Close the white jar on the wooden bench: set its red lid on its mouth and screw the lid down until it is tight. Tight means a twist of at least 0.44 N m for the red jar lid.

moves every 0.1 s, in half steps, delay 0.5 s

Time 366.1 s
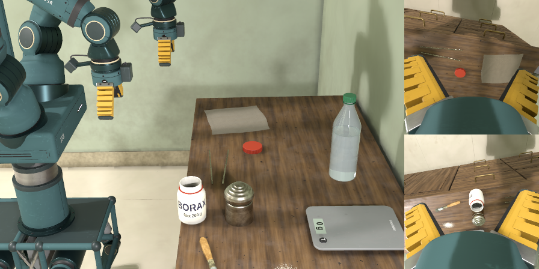C527 R440629534499600500506500600087e367542551 L466633625499600501503499600087e408548675

hold
L499504496496496501500
L499512489491490504500
L496518484486484506500
L497518482483482508500
L495518482481482507500
L495522480481482507500
L495524480481482507500
L496526478479480506500
L497526476479480508500
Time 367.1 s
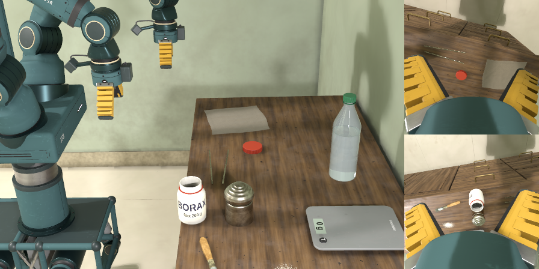C527 R440629534499600500506500600087e367543551 L465636621496600492493508599087e410549676

L495528474479478508500
L494530471479478508500
L493528469477478508500
L492528471477478508500
L493530469477478508500
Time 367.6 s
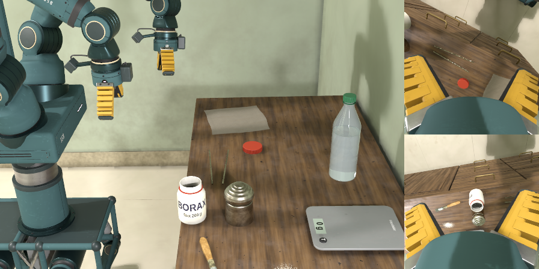C527 R440629534499600500506500600087e367542551 L465641615492596473475524594087e413551678

L495532467476478510500
L496532465474476509500
L493534467474476509500
L493534467477476508500
L493534467476476510500
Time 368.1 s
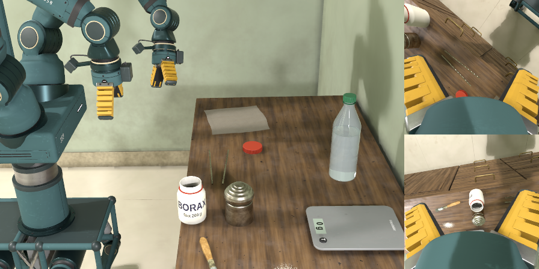C527 R440629534499600500506500600087e367542551 L464649607493588453454539580087e418556680

L492536462474474509500
L492538462474474509500
L493534460474476509500
L491534458474476509500
L491534458474474509500
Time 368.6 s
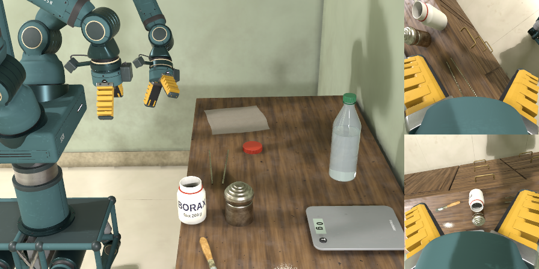C527 R440629534499600500506500600087e367542551 L463658596499574432433550555087e428565686

L491534458472474509500
L493532458472474509500
L493532458474474509500
L493530458474476509500
L494530457474476509500
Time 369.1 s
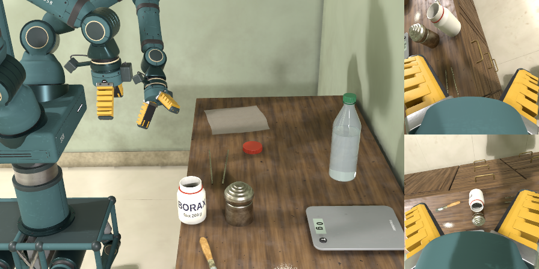C527 R440629534499600500506500600087e367542551 L461666587509559420420552530087e442592698

L496530455475474507500
L498528458475474507500
L499528460474476509500
L501524461476476510500e461626463
L502524459477476508500e461608455
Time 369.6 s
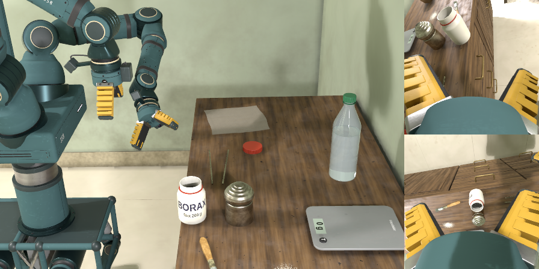C527 R440629534499600500506500600087e367543551 L461674576526540412412547495087e447635704

L504522457477476508500e462588451
L506520458477478508500e463574449
L509520461477478508500e473552448
L511522462479478508500e492522448
L513518464479478506500e509496448
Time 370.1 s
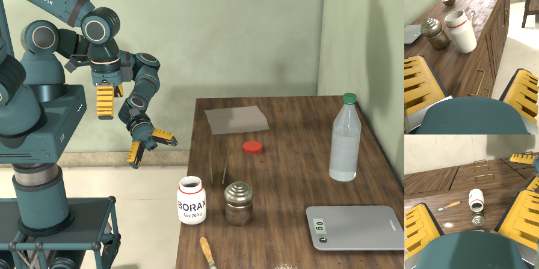C527 R440629534499600500506500600087e367543551 L462680567541525412412537469087e439670695

L514512467479480506500e515486448
L513512468481480507500e513484448
L515510469481480507500e512482445
L515510471481482507500e509480446
L516510475483482508500e509482448
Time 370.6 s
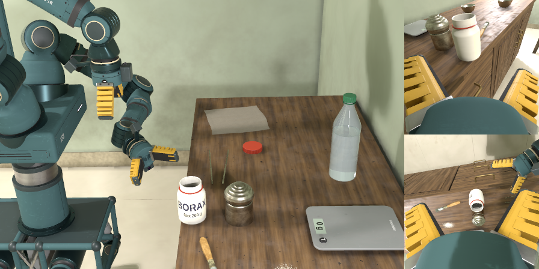C527 R440629534499600500506500600087e367542551 L465686556559510420420521444087e435680681

L515510477486484506500e506482450
L514510475486486504500e504484449
L511508476491490504500e503482455
L510508480e504482466
L508504486
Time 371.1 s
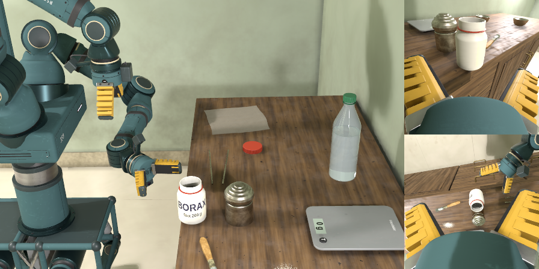C527 R440629534499600500506500600087e367542551 L470689550571502430430505429087e438675667

L504502493500500500500
hold
hold
L502500499e506488495
L508500494e508480488
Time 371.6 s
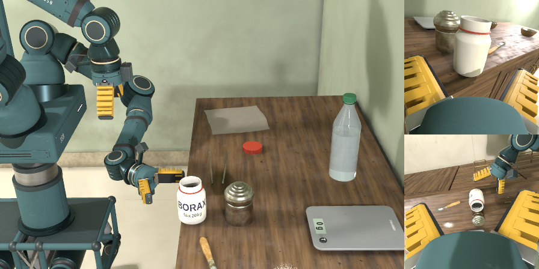C527 R440629534499600500506500600087e367542551 L472691545575499434434500425087e439671657

L514498489e507478483
L517500486e506478479
L520500483e508472473
L522500481e508466471
L522500481e507462469
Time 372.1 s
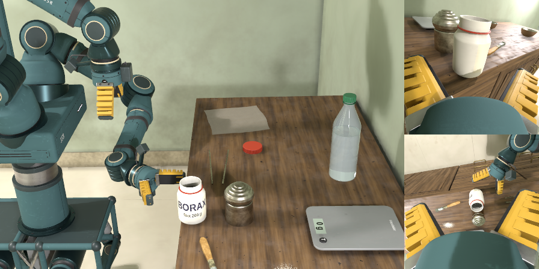C527 R440629534499600500506500600087e367542551 L474691544575499434434500425087e439669656

L525500480e504462466
L525498480e502464465
L523498480e499466466
L520500483e498474470
L517500486
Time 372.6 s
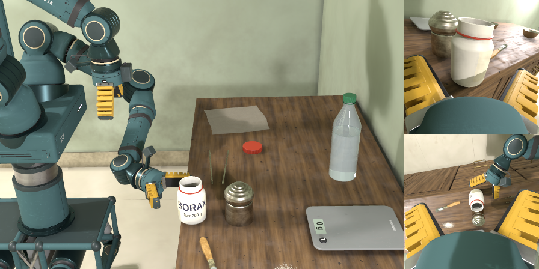C527 R440629534499600500506500600087e367542551 L478691540575499434434500425087e441661649

L514500489e497486480
L509498490
hold
hold
L500502500
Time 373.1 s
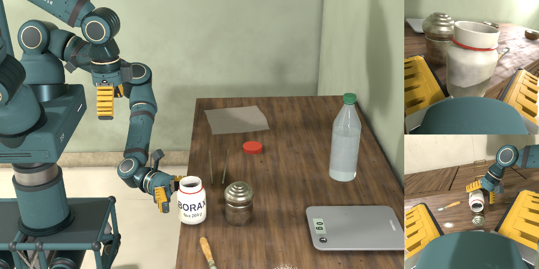C527 R440629534499600500506500600087e367542551 L484691535575499434434500425087e441654641

L500502500500500500493
L500500500
hold
hold
hold
hold
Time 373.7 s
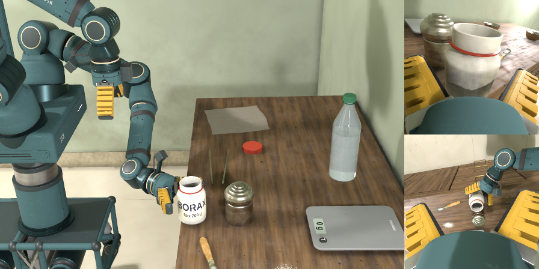C527 R440629534499600500506500600087e367542551 L486690533575499434434500425087e441653639

L500500500500500500494
hold
hold
hold
L500500500500500500493
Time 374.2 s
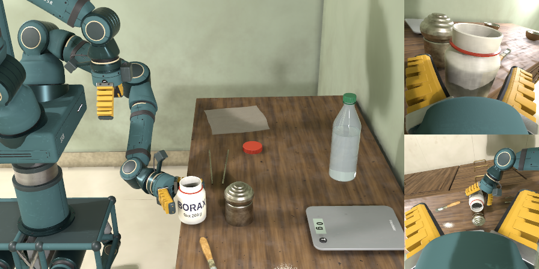C527 R440629534499600500506500600087e367542551 L486690534575499434434500425077e441653639

hold
hold
hold
L500500500500500500494
hold
